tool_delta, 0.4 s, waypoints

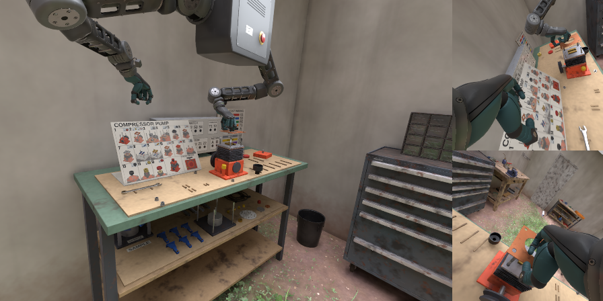R 24 190 1199, 4 100 -3, 69 -5 -72, 9, tips 18 29 106, 18 62 107, 6 43 69, -10 41 62. L -359 63 975, 0 100 0, -30 0 -95, 30, tips 15 -16 107, 16 -78 108, 6 -44 74, -10 -40 66. Base. Camera 425, 2 24 97, 100 -6 0

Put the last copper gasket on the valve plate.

R486501511500500502497t500501499i500496498m500500499r500500500 L500500500500500500501t500500500i500501500m500500500r500500499 B500500500
